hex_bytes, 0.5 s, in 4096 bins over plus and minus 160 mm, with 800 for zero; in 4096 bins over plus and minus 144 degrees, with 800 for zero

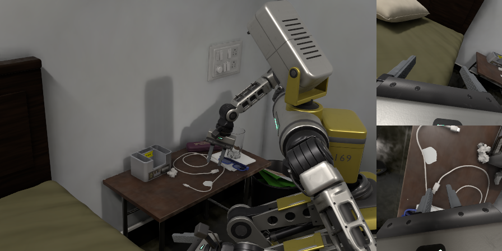R 137 836 1595, -22 97 -10, -95 -19 26, 35. L -27 689 841, -84 32 44, 45 -6 89, 110. Camera 894, 1 39 92, 100 -4 0

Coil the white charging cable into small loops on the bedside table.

7F97EC8447A78BBA76AF8800800800800800800000
